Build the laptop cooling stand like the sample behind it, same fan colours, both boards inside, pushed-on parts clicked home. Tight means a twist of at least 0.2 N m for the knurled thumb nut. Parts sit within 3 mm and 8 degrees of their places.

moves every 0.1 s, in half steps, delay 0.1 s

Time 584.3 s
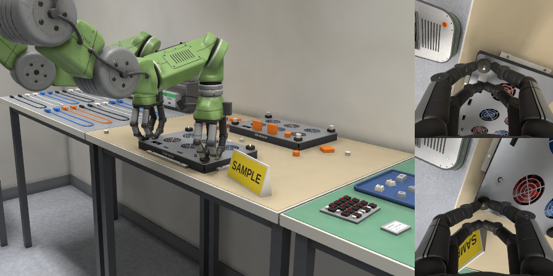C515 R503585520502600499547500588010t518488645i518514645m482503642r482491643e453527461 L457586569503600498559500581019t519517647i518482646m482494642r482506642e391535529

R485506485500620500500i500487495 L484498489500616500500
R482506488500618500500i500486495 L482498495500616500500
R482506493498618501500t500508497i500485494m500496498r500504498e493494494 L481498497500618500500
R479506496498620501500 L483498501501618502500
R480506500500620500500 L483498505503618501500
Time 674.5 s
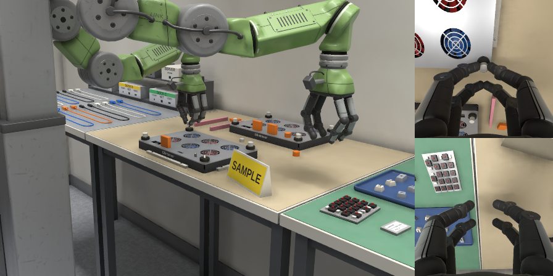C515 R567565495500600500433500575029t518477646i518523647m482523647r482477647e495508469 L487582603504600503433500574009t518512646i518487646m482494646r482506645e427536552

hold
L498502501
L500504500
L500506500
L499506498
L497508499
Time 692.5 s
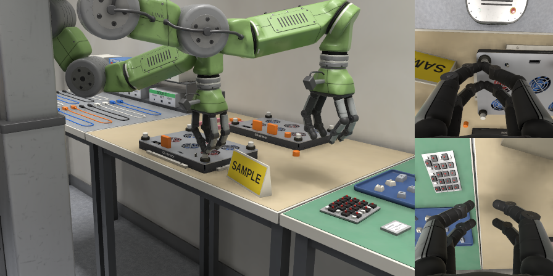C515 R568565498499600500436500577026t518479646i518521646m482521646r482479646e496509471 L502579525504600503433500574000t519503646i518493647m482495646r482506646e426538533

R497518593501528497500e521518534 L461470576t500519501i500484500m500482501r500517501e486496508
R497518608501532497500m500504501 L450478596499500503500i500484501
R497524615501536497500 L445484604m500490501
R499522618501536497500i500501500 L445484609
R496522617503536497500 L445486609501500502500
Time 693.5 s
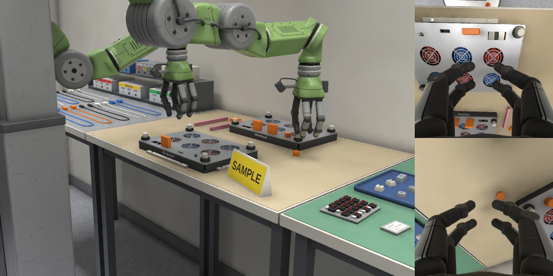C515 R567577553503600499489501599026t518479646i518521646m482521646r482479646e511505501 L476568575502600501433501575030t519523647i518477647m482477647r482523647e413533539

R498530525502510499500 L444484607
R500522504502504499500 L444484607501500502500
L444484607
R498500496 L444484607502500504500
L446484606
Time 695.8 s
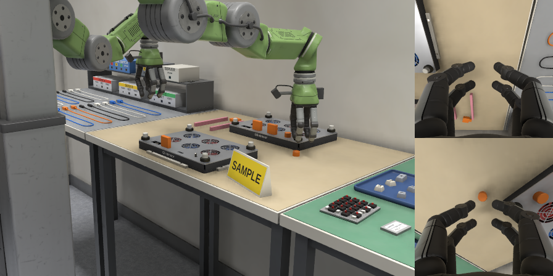C515 R567584559503600500496500600026t518479646i518521646m482521646r482479646e513507503 L451565625501600500433500575030t519523647i518477647m482477647r482523647e419526559

R502538495
R498536496
R499526498
R498514496
hold
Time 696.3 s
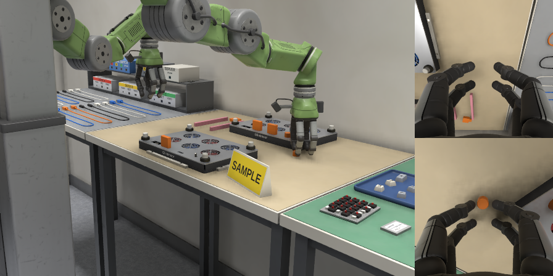C515 R568593558503600500496500600026t518479646i518521646m482521646r482479646e514510504 L451565625500600500433500575030t519523647i518477647m482477647r482523647e419526559

hold
Rt500502500i500497500m500498500r500502500
Rt500505500i500495500m500496500r500505500
Rm500496500
Rt500505500i500495500m500496500r500505500
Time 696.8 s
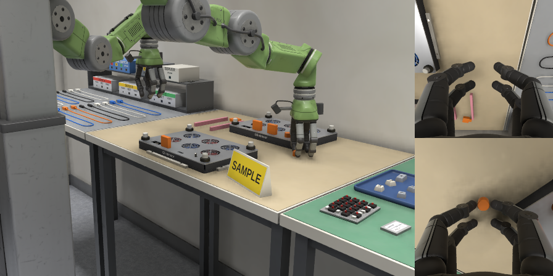C515 R568593558504600500496500600019t518483646i518518647m482518646r482482646e514510504 L451565625500600500433500575030t519523647i518477647m482477647r482523647e419526559

Rt500505500i500495500m500496500r500505500
Rt500499500i500500499m500496500r500505500
Ri500500499m500496500r500505500
Rm500496500r500505500
Rm500496500r500505500
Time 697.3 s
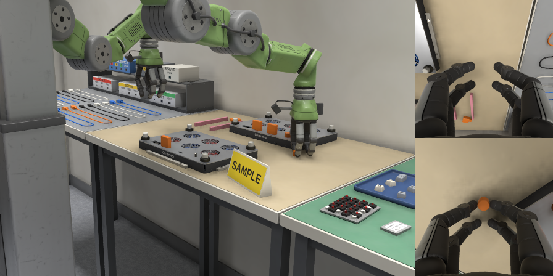C515 R568593558504600500496500600019t518482647i518517646m482513646r482489647e514510504 L451565625500600500433500575030t519523647i518477647m482477647r482523647e419526559

Rt500501500m500496500r500505500
Rm500495500r500505500
Rm500495500
Rm500495500
Rt500506498i500493498m500493497r500507497
Rt500515494i500480492m500481490r500520489
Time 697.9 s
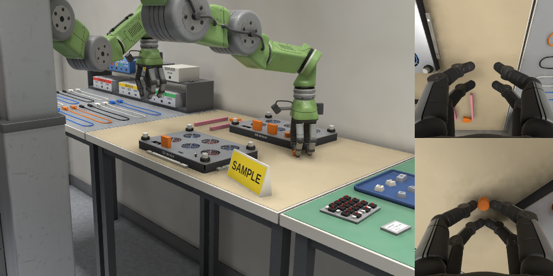C515 R568593558504600500496500600018t518483647i518517646m482507647r482494647e514510504 L451565625500600500433500575030t519523647i518477647m482477647r482523647e419526559

Rt500523489i500469484m500471480r500531479
R497494499t500523488i500467481m500469478r500533477e500506500 Le501498502
R497474499500498500500t500524488i500467481m500469479r500533477
R494452496500494500500t500523488
R472428490500478500500i500467482r500533478
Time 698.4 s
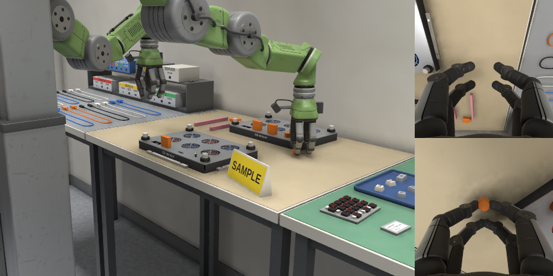C515 R568590558504600500495500600013t518486646i518515646m482505645r482496646e512510503 L451565625500600500433500575030t519523647i518477647m482477647r482523647e419526559

R441422480498460501500
R407438472498448501500
R383466466499446503500
R372482461499444503500e418528437 Le501498502
R372486461499444503500
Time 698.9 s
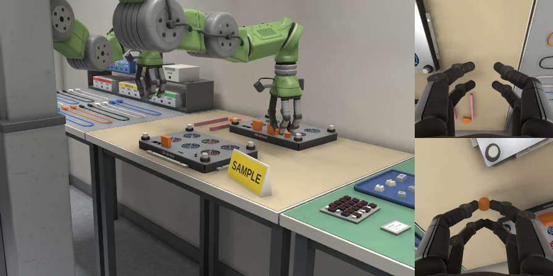C515 R547575552504600501458500591013t518486646i518515646m482505645r482496646e494513489 L451565625500600500433500575030t519523647i518477647m482477647r482523647e419526559

R373488463499444503500 L501498497
R373488463499444503500
R371488464499444503500
R373488463499444503500
R378488465499448503500
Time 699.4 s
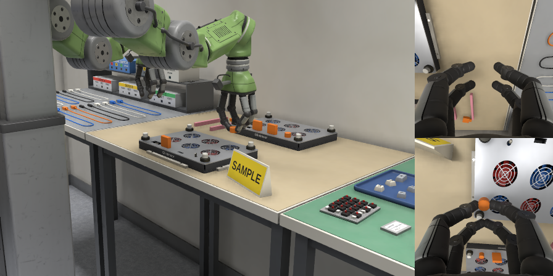C515 R514571543503600503419500559013t518486646i518515646m482505645r482496646e477515470 L451564625500600500433500575030t519523647i518477647m482477647r482523647e419526559

R393490468499454503500
R424506476499466503500
R457520486499478503500
R482520493
hold
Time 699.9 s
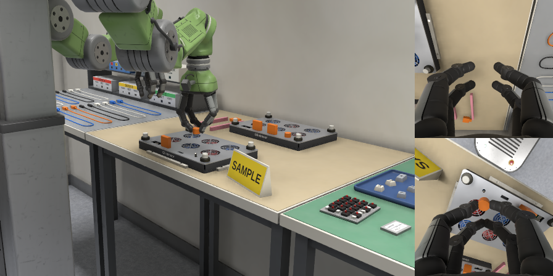C515 R494572537501600503405500531013t518486646i518515646m482505645r482496646e473515461 L451564625500600500433500575030t519523647i518477647m482477647r482523647e419526559

hold
hold
R500520496
R502540495e499530498 Le500498500
R503548497
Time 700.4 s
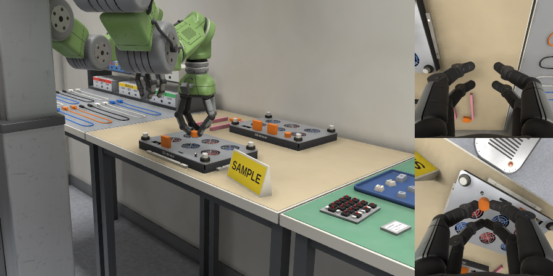C515 R493576537501600503405500531013t518486646i518515646m482505645r482496646e473518461 L451564625501600500433500575030t519523647i518477647m482477647r482523647e419525559

R503542497
R501526497
hold
hold
hold
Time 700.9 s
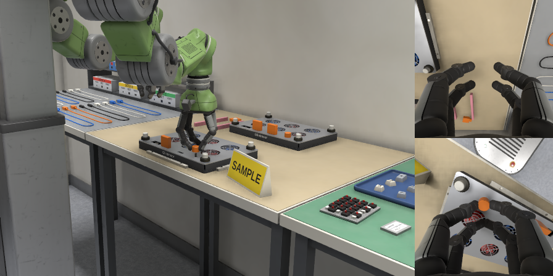C515 R494583537501600503405500531013t518486646i518515646m482505645r482496646e473521460 L451564625500600500433500575030t519523647i518477647m482477647r482523647e419525559

R499500498
R501504497
R501506497
R499508498
R499508498
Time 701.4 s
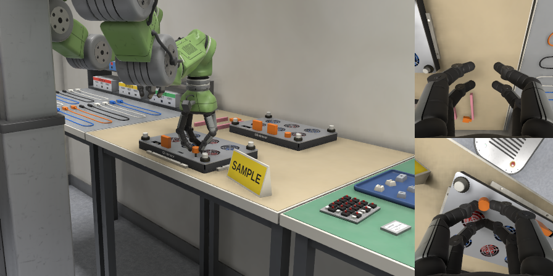C515 R494584536501600503405500531013t518486646i518515646m482505645r482496646e472521460 L451564625500600500433500575030t519523647i518477647m482477647r482523647e419525559

R499508498
R499506498
hold
hold
hold
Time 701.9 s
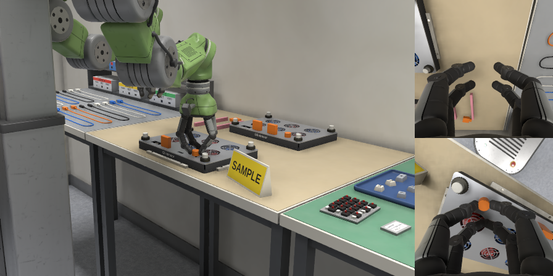C515 R494586537501600503405500531013t518486646i518515646m482505645r482496646e473522460 L451564625500600500433500575030t519523647i518477647m482477647r482523647e419525559

Rt500512495i500482492m500483491r500518490
Rt500501500i500499500m500499500r500501500
Rt500499500i500501500m500501500r500499500
Rt500499500i500501500m500501500r500499500
Rt500498499i500501499m500501499r500499499
Rt500498499i500502499m500502499r500498499
Rt500492500i500507500m500511500r500489500
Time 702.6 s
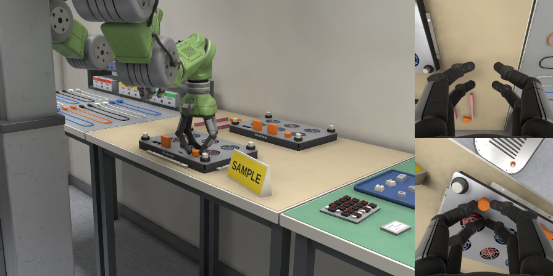C515 R494586537501600503405500531019t518483646i518518646m482508646r482493646e473522460 L451564625500600500433500575030t519523647i518477647m482477647r482523647e419525559

Rt500493501m500512501r500486501
Rt500497501i500504501m500510501
Rt500501501i500500501m500506501
R499494498t500502500i500498501
R499484498
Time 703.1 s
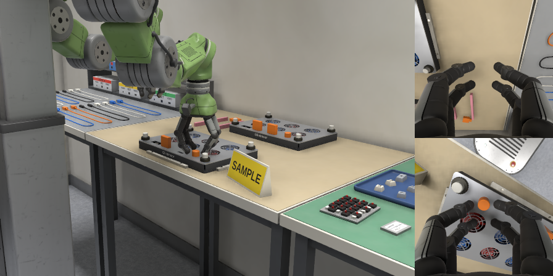C515 R494586537501600503405500531030t518478647i518523647m482520647r482479647e473522460 L451564625500600500433500575030t519523647i518477647m482477647r482523647e419525559

R497480499
R496482500
R494486501
hold
hold
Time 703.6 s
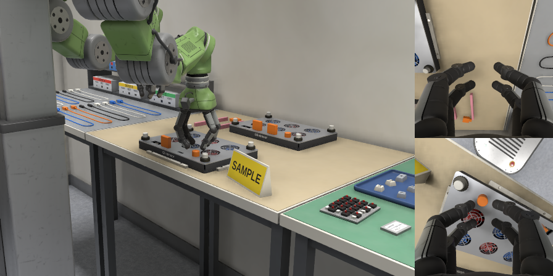C515 R493581537501600503405500531027t518478647i518522647m482521647r482479647e473520460 L451564625500600500433500575030t519523647i518477647m482477647r482523647e419525559

hold
hold
Rt500503500i500496500m500497500r500504500
Rt500505500i500494500m500494500r500506500
Rt500505500i500494500
Rt500505500i500494500m500494500r500506500
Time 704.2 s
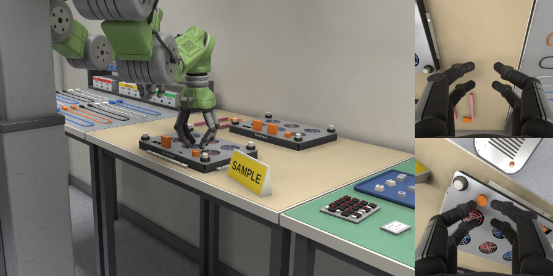C515 R493582537501600503405500531020t518482647i518518647m482518647r482483647e473521460 L451564625500600500433500575030t519523647i518477647m482477647r482523647e419525559

Rt500505500i500494500m500494500r500506500
Rt500505500i500494500m500494500r500506500
Rt500505500i500494500m500494500r500506500
Rt500505500i500494499m500494499r500506499
Rt500505500i500494499m500494499r500506499
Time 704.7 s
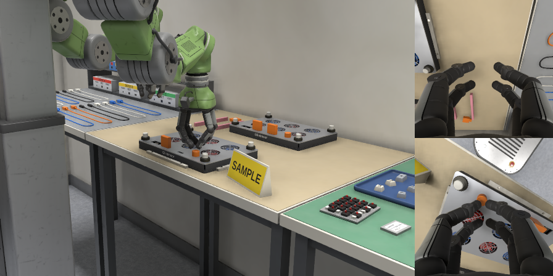C515 R493582537501600503405500531002t518491647i518509647m482509647r482492647e473521460 L451564625500600500433500575030t519523647i518477647m482477647r482523647e419525559

Rt500505500m500495500
R499500498t500502499i500496499m500496499r500504499
R499506498t500508496i500488494m500488494r500513494
R499512498t500504498i500493497m500493497r500508497
R499516498i500494498
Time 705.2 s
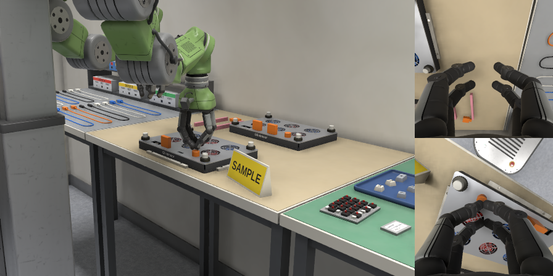C515 R493583537501600503405500531000t519494646i518505646m482506647r482494647e473521461 L451564625500600500433500575030t519523647i518477647m482477647r482523647e419525559

R499516498t500506498i500491497m500491496r500510496
R499522498t500512494i500482491m500481490r500519490
R499526498t500517491i500475486m500475485r500526485
R499528498
R498526496t499516492i500476487
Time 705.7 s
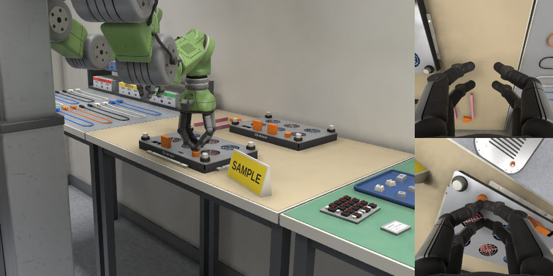C515 R494583537501600503405500531000t519495645i518505645m482505646r482495646e473521461 L451564625501600500433500575030t519523647i518477647m482477647r482523647e419525559

R498518496
R498510496
R498502496
R498496496
hold
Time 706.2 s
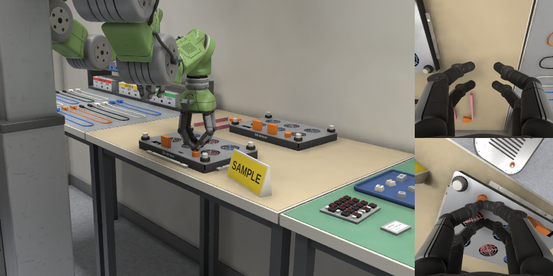C515 R494583537501600502405500531000t519494646i518505646m482505646r482495646e473521461 L451565625500600500433500575030t519523647i518477647m482477647r482523647e419525559

hold
hold
R502476499
R512456497
R549458492500508500500
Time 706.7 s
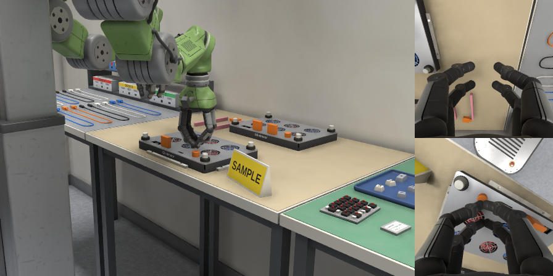C515 R495578537501600503405500531000t518494646i518504646m482505646r482495646e473519461 L451564625500600500433500575030t519523647i518477647m482477647r482523647e419525559

R588470486500514500500
R613476484500518500500t500513494i500480490m500480489r500521489
R621480483500520500500t500506497i500490496m500490495r500510495
R622480480499522498500t500501499i500497499m500496498r500504498
R622480475499520498500m500496498r500504498
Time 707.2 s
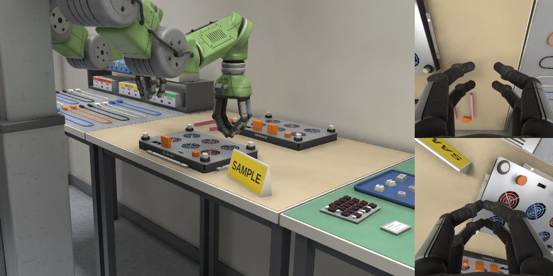C515 R519573534500600503410499544000t518494646i518505646m482506647r482495647e476518466 L451564625501600500433500575030t519523647i518477647m482477647r482523647e419525559

R620478466499520498500m500496498r500504498
R615478453499520498500i500497498
R603476436499522498500t500502499m500496498
R594474420497522499500
R582474408497522499500r500504498
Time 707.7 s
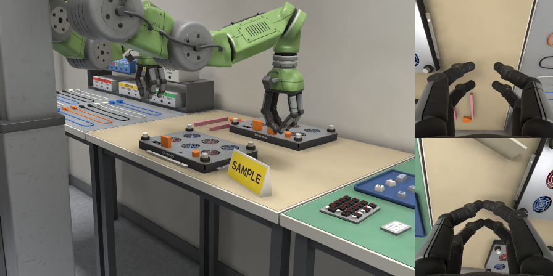C515 R549567522500600503420499561000t518492646i518505646m482507646r482494647e487515473 L451564625501600500433500575030t519523647i518477647m482477647r482523647e419525559

R572476399497520499500
R559478400496520500500m500496498
R551480412496518500500
R535500439497512499500
R519516468497506499500
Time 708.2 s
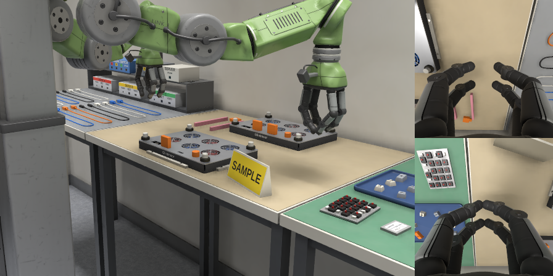C515 R567562497500600501432499574000t518492646i518505646m482507646r482494646e495512470 L451564625501600500433500575030t519523647i518477647m482477647r482523647e419525559

R505516487r500503498
hold
hold
Rm500497498
R499498498 B501500500
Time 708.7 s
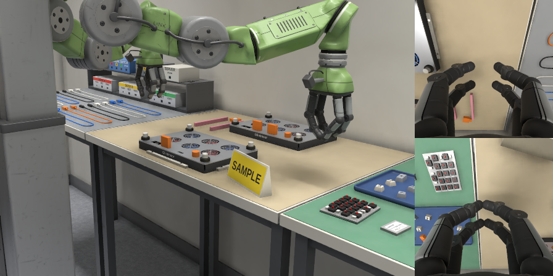C515 R567564496500600500433500574000t518492646i518505646m482507646r482494646e496513470 L451564625500600500433500575030t519523647i518477647m482477647r482523647e419525559

B507502500
B518506500
B530510500
B540514500
B547516501
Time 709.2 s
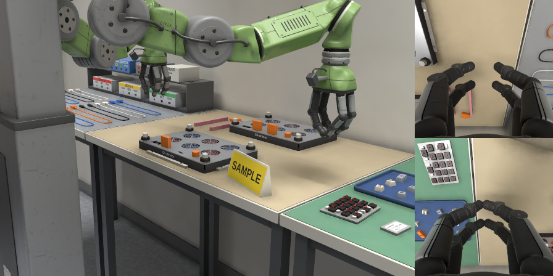C515 R573564505500600500433500574000t518492646i518505646m482507646r482494646e502513480 L457564634501600501433500575030t519523647i518477647m482477647r482523647e425525569

B550517501
B547515501
B541513500
B531510500
B519507500
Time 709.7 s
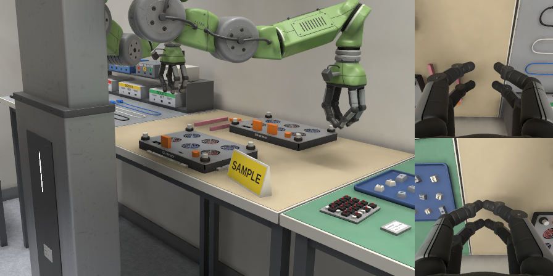C515 R586564528500600499433501574000t518492646i518505646m482507646r482494646e513513501 L469565657500600500433500575030t519523647i518477647m482477647r482523647e436525590

hold
hold
hold
hold
hold
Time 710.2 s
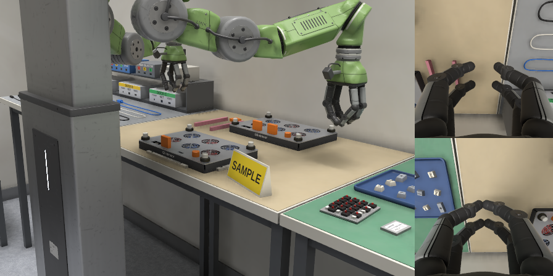C515 R585564528500600500433500574000t518492646i518505646m482507646r482494646e514513502 L469564657501600500433500574030t519523647i518477647m482477647r482523647e437525592

hold
hold
hold
hold
hold
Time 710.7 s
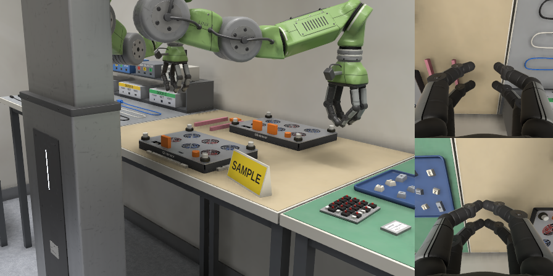C515 R586564529500600499433500574000t518492646i518505646m482507646r482494646e514513503 L469564658500600500433500574030t519523647i518477647m482477647r482523647e437525592

L517502499500488500500i500499500m500499500
L542508501500474500500t500506500i500494500m500494500r500506500e518500512
Rt500503499e503498501 L568516501500456500500e530504520
L585520500500442500500
L600522500500434500500
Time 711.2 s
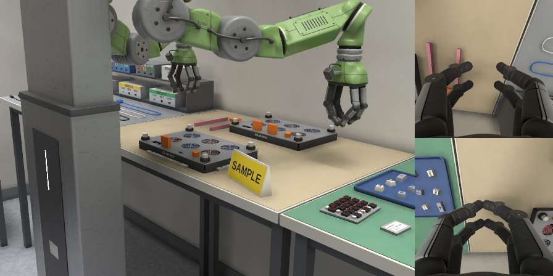C515 R586564529500600499433501574000t518493646i518505646m482507646r482494646e514513503 L482568658500600499415500552041t519529647i518472647m482472647r482528647e443527596

L607520502501430497500
L609522501501426497500
Rm500496499 L609522501501426497500
Rt500502499 L611522500501426497500
L607522502501428497500
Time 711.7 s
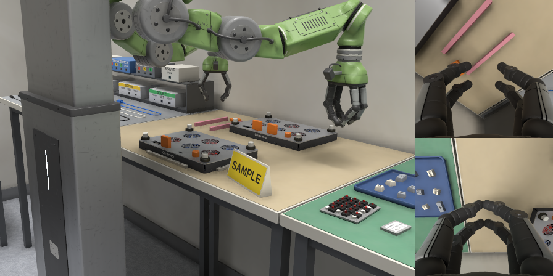C515 R586564529500600499433501574000t518493646i518506646m482507646r482494646e514513503 L511574659499600499401499489042t519529647i518471647m482471647r482529647e460527604

L592520502503438497500
L572520501503450497500
L544524501501466497500
L520528500501480497500
L504520498501490497500
